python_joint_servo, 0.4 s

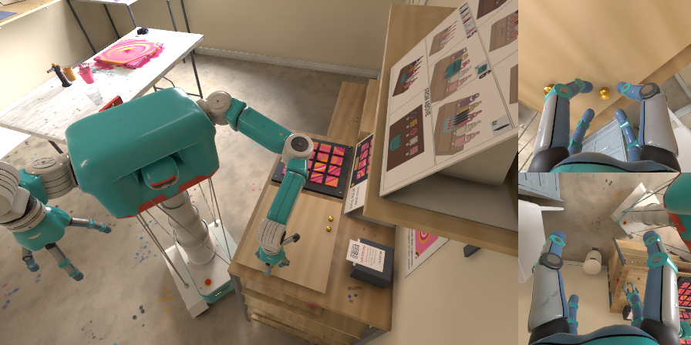R joints 99 69 -49 110 123 -115 -16, 343 -242 1268, 0 1 -100, 0 100 1, 126, tips 0 -73 123, 72 0 123, 0 72 123, -72 0 123. L joints 71 41 -74 86 -100 82 95, 495 172 895, 0 1 -100, 81 58 0, 48, tips 0 31 123, 31 0 123, 0 -31 123, -31 0 123. Torso joints 487. Base. Camera 775 -26 1781, -55 33 -76, 56 83 -4
right.servo_j([1.732, 1.200, -0.848, 1.911, 2.153, -2.009, -0.274])
right.gripper.move(0.126)
right.move_thumb(0.000, -0.073, 0.123)
right.move_index(0.072, 0.000, 0.123)
right.move_middle(0.000, 0.072, 0.123)
right.move_ring(-0.072, 0.000, 0.123)
left.servo_j([1.232, 0.710, -1.283, 1.505, -1.750, 1.433, 1.653])
left.gripper.move(0.048)
left.move_thumb(0.000, 0.031, 0.123)
left.move_index(0.031, 0.000, 0.123)
left.move_middle(0.000, -0.031, 0.123)
left.move_ring(-0.031, 0.000, 0.123)
torso.move(0.487)
base.move(0.000, 0.000, 0.000)

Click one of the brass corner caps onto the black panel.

left.servo_j([1.210, 0.689, -1.298, 1.479, -1.771, 1.406, 1.646])
left.gripper.move(0.030)
left.move_thumb(0.000, 0.021, 0.123)
left.move_index(0.020, 0.000, 0.123)
left.move_middle(0.000, -0.022, 0.123)
left.move_ring(-0.022, 0.000, 0.123)
